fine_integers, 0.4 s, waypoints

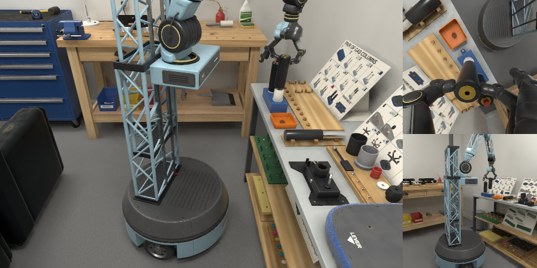R 477 216 1007, -1 0 -100, -96 29 1, 43, tips 0 -39 162, 30 94 176, 0 27 157, -30 94 176. Base. Camera 493 -1124 1450, -24 80 -55, 96 29 1
47737,21633,100668,18732,-25125,-158,4261,0,-3873,16185,3034,9399,17587,0,2718,15720,-3034,9427,17613,0,0,0

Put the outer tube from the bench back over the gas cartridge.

47703,21566,100120,18741,-25137,-158,2854,0,-2537,15674,3034,9402,17582,0,875,14886,-3034,9423,17618,1,-7,0
